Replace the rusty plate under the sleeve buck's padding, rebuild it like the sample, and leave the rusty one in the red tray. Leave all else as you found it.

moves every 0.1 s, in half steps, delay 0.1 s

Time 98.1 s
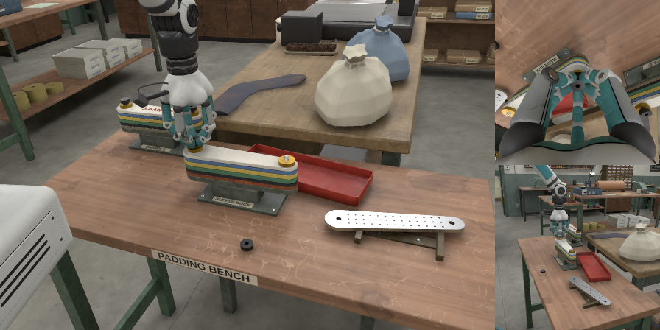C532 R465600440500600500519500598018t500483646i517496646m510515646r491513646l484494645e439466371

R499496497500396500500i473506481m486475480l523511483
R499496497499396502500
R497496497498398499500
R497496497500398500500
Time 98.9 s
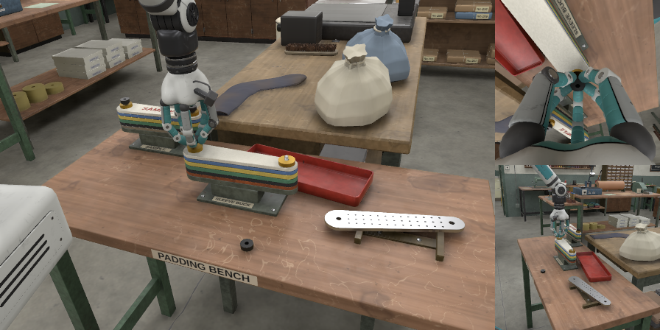C532 R465600440500600500405500530018t500483646i516495646m510514646r492514646l484495645e439466371

R500498496498396499500
R500498496498396499500
R499496497500398500500
R502496496500406500500
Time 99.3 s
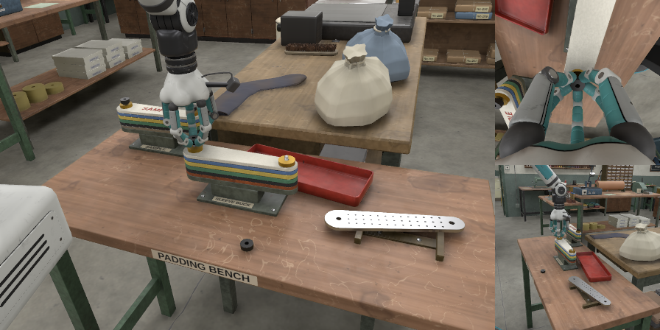C532 R465600440500600500415500447018t500483646i517495646m511514646r491513646l484494645e439466371

R502496496500424500500
R501498498500448500500
R500498500500476500500
Rt500518489i475507483m487477483r513479483l521509486
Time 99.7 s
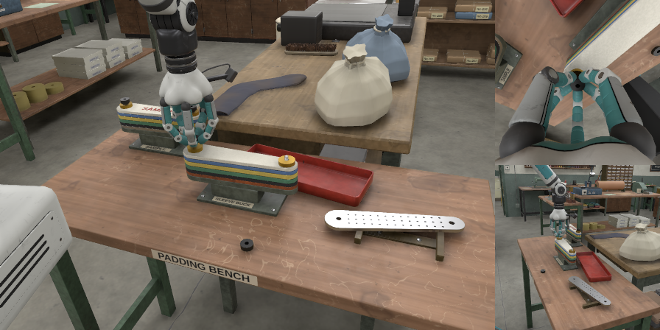C532 R465599440500600500449500414018t500483646i517495646m511514646r491513646l484495645e439466371

Rt500514492i481505488m491482488r510483488l515508491
hold
R501494498m490482488
R501484498500504500500r510483489
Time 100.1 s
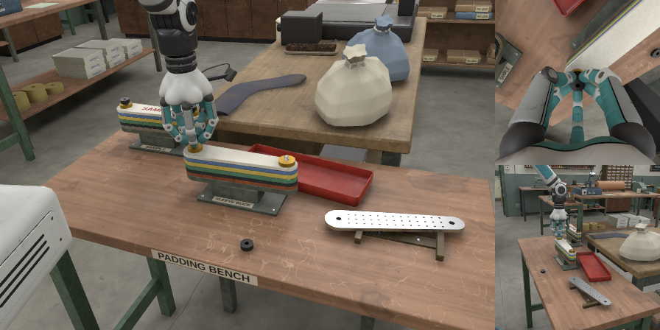C532 R465599440501600500451500413018t500483646i517495646m511514646r491513646l484495645e439466371

R501472494500514500500
R499462488500526500500
R496466476502544501500
R494482455502568501500
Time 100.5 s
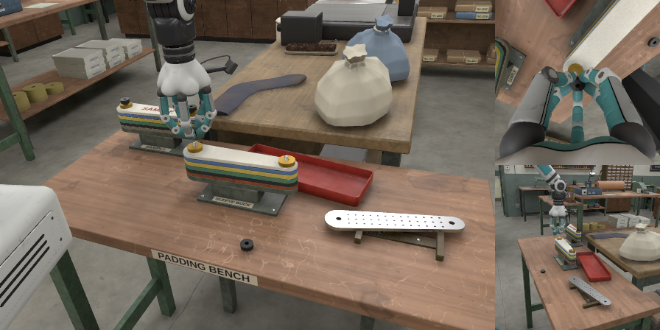C532 R465594439501600500442500418018t500483646i517495646m511514646r491513646l484495646e438463368

R491498437500588500500t500515491i479506486m488482487r510482487l517507489
R489506427500602500500t500517490i476507484m487480485r512480485l520508487
R488510424500608500500t500519488i474508482m485477482r514478482l522509484
R488514424499608502500t500520487i473508481m485476481r515477481l524510483
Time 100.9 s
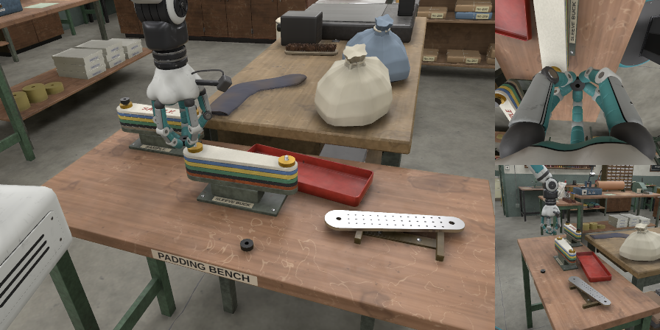C532 R463593425501600500403501477018t500483646i517495646m511514646r491513646l484494645e437457361

R489528427499606502500
R491552432500604500500r514477482l523510484
R493572442498592499500
R494588455498574499500
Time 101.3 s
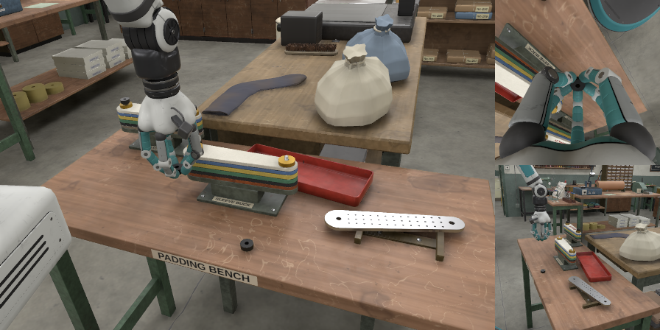C532 R460602410500600500415500552018t500483646i517495646m511514646r491513646l485495645e437455357

R496592470500558500500
R497590477502546501500
R499576484502532501500
R498558490500516500500
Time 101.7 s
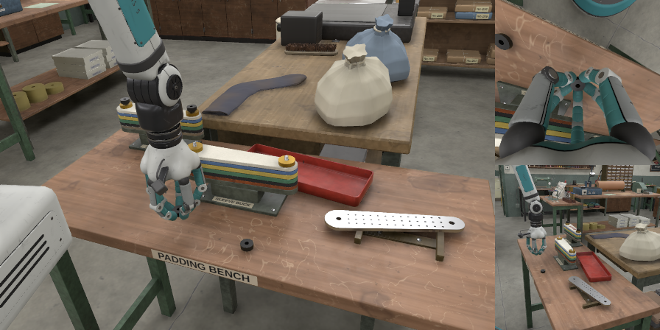C532 R460620405500600500440500580018t500483646i517495646m511514646r491513646l485495645e442464367

R500538496
R501524498
R501514498
hold
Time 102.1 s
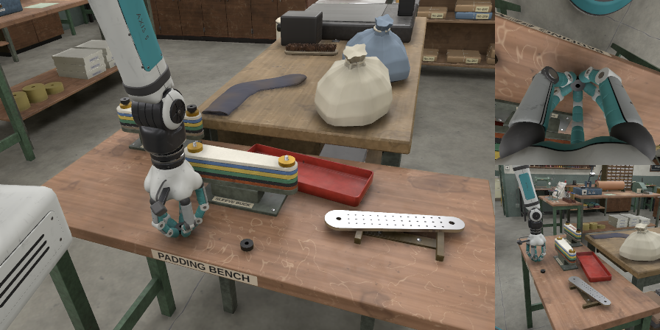C532 R460630404500600500446500584018t500483646i517495646m511514646r491513646l485495645e445471373

hold
hold
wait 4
R502498501
hold
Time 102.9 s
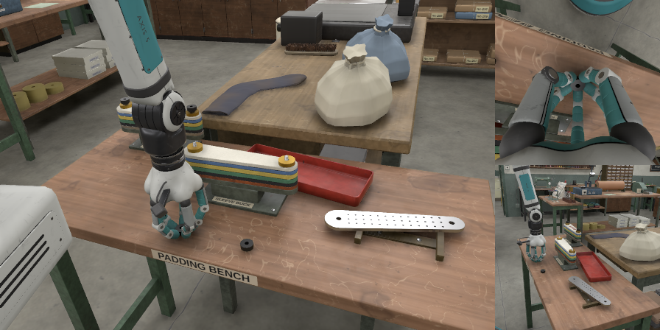C532 R459630403500600500446500584018t500483646i517495646m511514646r491513646l485495645e446471374

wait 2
Rt500511494i484505491m491485491r508486492l513505493
Rt500501499i498501499m499498499r501499499l501501499
R499500497500498500500t500499500i501500500m500501500r500501500l499500500
hold
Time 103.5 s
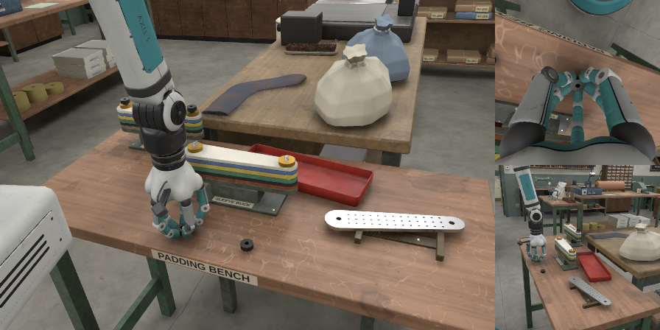C532 R460630404500600500446500584019t500482646i517495646m511515646r491514646l484494646e446471374

R501498498t500500499i500500499m500500499r500500499
R501496498t500499499i500500499r499500499l500500499
R501490498t500496499i504498499m503503499r497503499l496499499
R501480498t500492500i507497500m505506500r494507500l492498500
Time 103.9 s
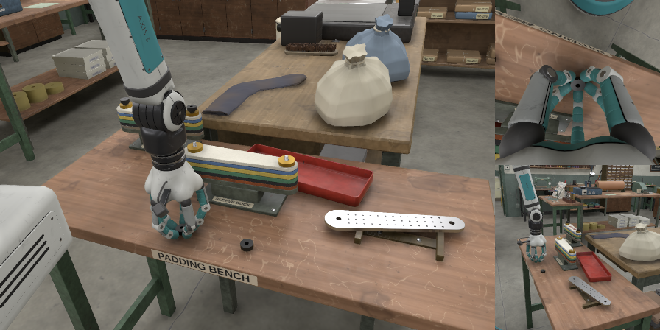C532 R460630404500600500445500583023t500480646i519494646m512516646r490515646l483494646e446471374

R501466498t500493501l491498501
R499456497t500496501m502504501l494499501
R499460497t500499501l498499501
R499472497500502500500
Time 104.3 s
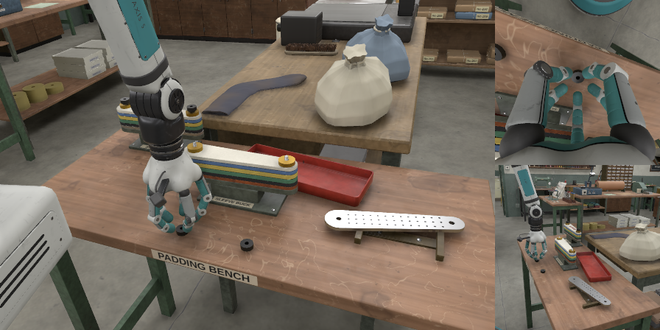C532 R460624404500600500445500583038t500473646i526492646m516522646r485521646l475492646e444467369

hold
R501496498
hold
hold
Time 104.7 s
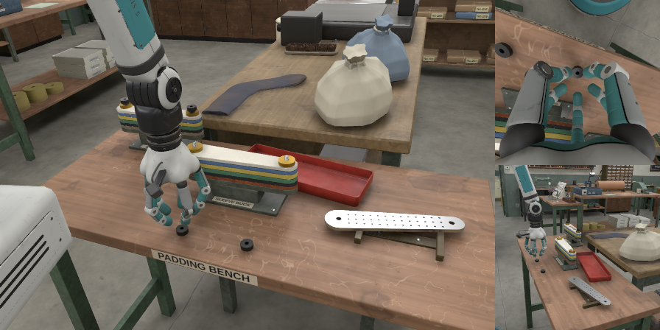C532 R459620404500600500446500584039t500473647i526491646m516522646r484522646l474491646e443464367

Ri500500501l499500501
Rt500491503i513496504m505507503r495507503l488496504
Rt500471506i531490506m517523506r483523506l461488506
Rt500455503i568478494m529540503r471540503l438480497
Rt500450497i571477483m531543497r469543497l432478484
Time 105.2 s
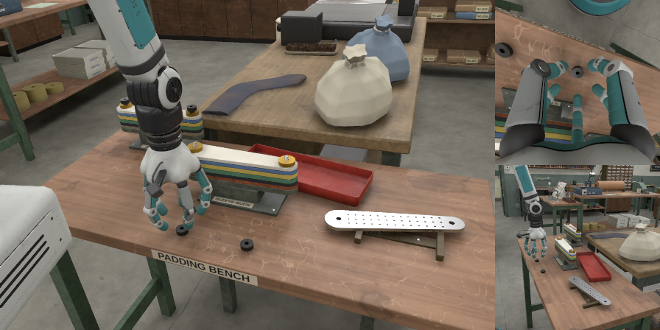C532 R460620404500600500446500584072t500455652i545485652m525535651r475535651l452484653e443464367

Rt500463494i550484481m523531494r477531494
Ri523492486r488516495
Rt500493498i510497492l488496491
Ri508497493l491497492
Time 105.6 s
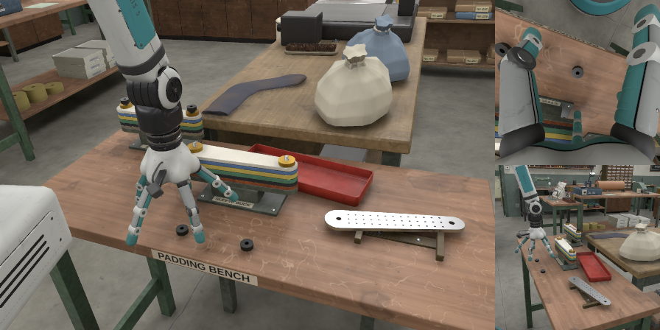C532 R460620404500600500446500584158t500411647i606466635m552572647r448572647l395466636e443464367

Rt500503500m500499500r500499500
R500494500t500512500m497496500r503496500
R501488503t500513500m495494500r505493500
R502478505t500510500m494492500r506492500
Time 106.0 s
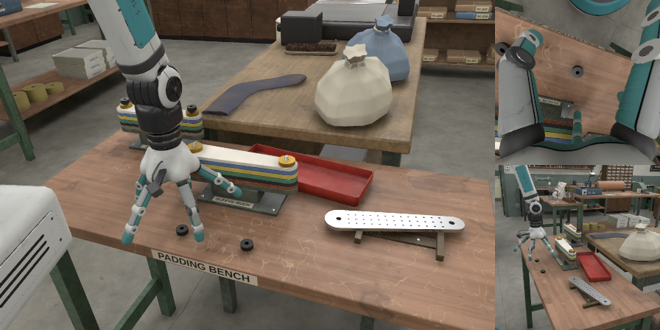C532 R460620404500600500446500584154t500418647i612463629m551570647r449569647l388464630e443464367

R502466510t500507500m494492500r506492500
R502452514t500505500m494492500r506492500
R503442517t500504500m494491500r506491500
R504434520t500504500m494491500r507491500
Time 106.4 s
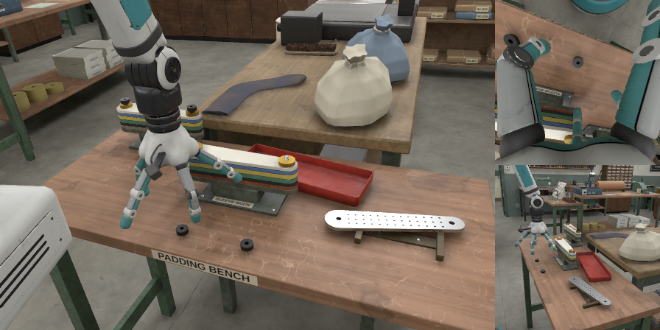C532 R460612407500600500446500584131t500428647i612463629m543560647r457559647l388463629e440460363

R503430521t500505500m494491500r507491500
R505436528t500506500m494491500r507491500
R506446536t500507500m493491500r507491500
R509462548t500508500m493491500r507491500
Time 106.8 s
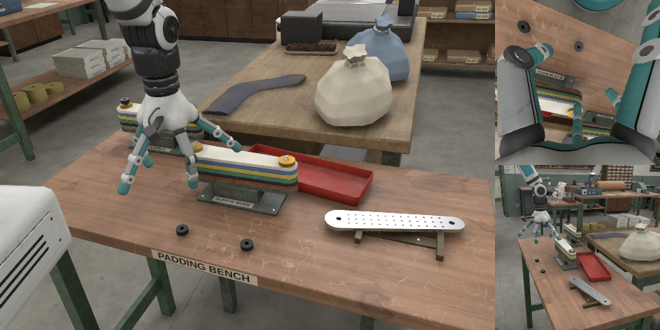C532 R461598412500600500446500584109t500434647i612463629m536549647r465549647l388463629e437454356

R509478557t500508500m493491500r507491500
R510494566t500508500m493491500r507490499
R512502569t500508500m493490497r507490495
R511506567t500509500m493490492r507490491
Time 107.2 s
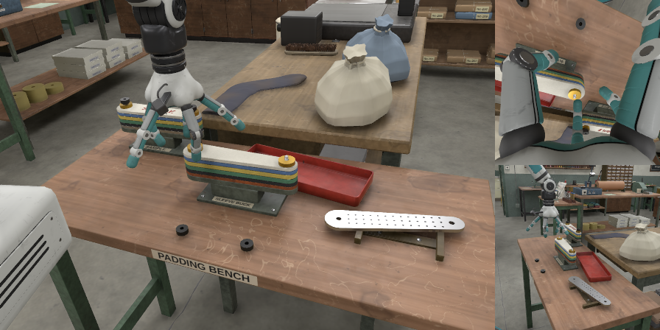C532 R463594426500600499446501584085t500443647i612463629m528539647r473538646l388463629e437457360

R509508561t500510500m493490489r506491489
R507514547t500511497m494492488r506492490
R507522534t500511493m494492492r503495494
R505528518t500511490m498497496r502497497
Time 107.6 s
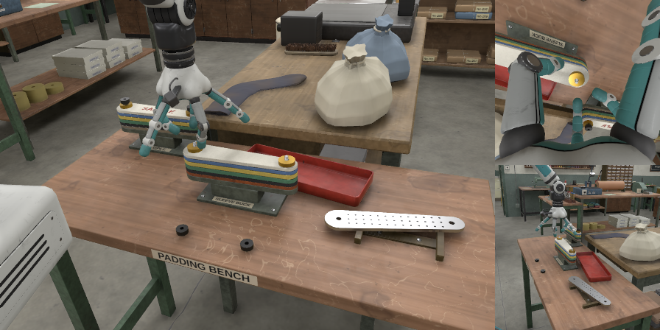C532 R465597438500600499446501584057t500456645i612463629m519527635r481526634l388463629e439463368

R504534506t500510488m498497499r502497499
R500530500t500510492
R501522498t500506498m499498499r502498499
R501514498t500496504m500499500r500499500
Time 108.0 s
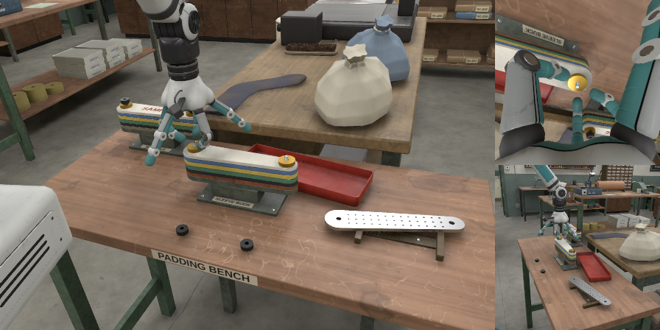C532 R465604440500600499446501584043t500469633i612463629m517523632r483523632l388463629e440468373

R501512498t500498499m499499500r501499500
R501512498t500502498
R501510498t500505497
Rt500501499
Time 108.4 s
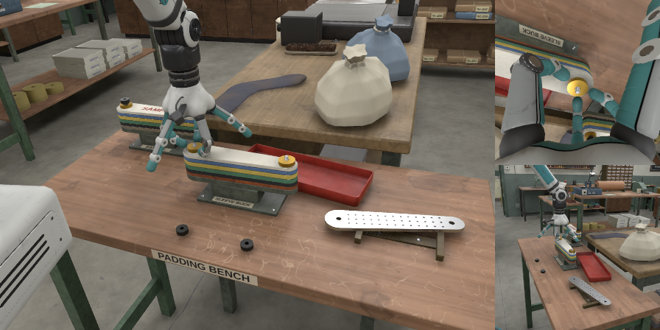C532 R465607440500600499446500584041t500469633i612463629m516522632r484522632l388463629e441470374

Rt500502499
R499500497
Rt500502500
hold
hold
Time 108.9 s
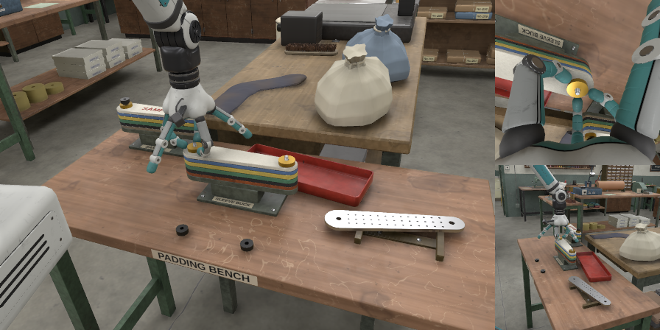C532 R465607440500600500446500584038t500473632i612463629m516522632r484522632l388463629e441470375

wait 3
Rt500503500m499498500r501498500
Rt500505500m498496500r503496500
hold
Rt500504500m497496500r503496500
Rt500499500m500501500r503496500
Rt500500499m499500499r500500499
